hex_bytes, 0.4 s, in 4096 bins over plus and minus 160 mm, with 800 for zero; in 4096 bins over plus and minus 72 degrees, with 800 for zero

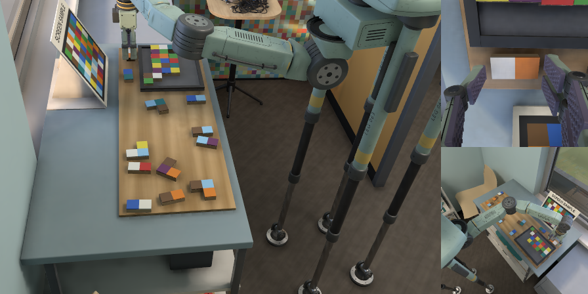R -229 839 1399, 0 100 -1, 17 -1 -99, 66. Base. Camera 879, 6 66 75, 100 -9 0

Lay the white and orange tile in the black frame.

80080082180080080098A800800800
